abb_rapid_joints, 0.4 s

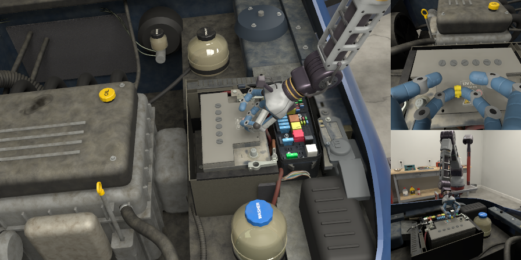R joints 38 39 122 134 35 -75, 842 -300 43, 76 -7 -65, -6 -100 4, 38, tips 18 -27 131, 18 27 131, -18 14 148, -18 -8 146. Torso joints 388. Camera 923 535 889, 5 -70 -72, -99 4 -11
MoveAbsJ [38.0,39.1,121.9,134.0,34.8,-74.8], vmax, fine, tool0;
g_MoveTo 37.8;
Set_thumb [18.4,-26.7,130.8];
Set_index [18.4,27.0,130.6];
Set_middle [-18.4,14.5,147.8];
Set_ring [-18.4,-8.2,146.0];
Set_torso [388.0];

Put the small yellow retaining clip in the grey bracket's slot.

MoveAbsJ [36.8,41.3,119.6,135.5,34.5,-75.2], vmax, fine, tool0;
g_MoveTo 38.1;
Set_thumb [18.4,-26.8,130.7];
Set_index [18.4,27.7,130.6];
Set_middle [-18.4,6.5,145.1];
Set_ring [-18.4,-1.1,143.2];
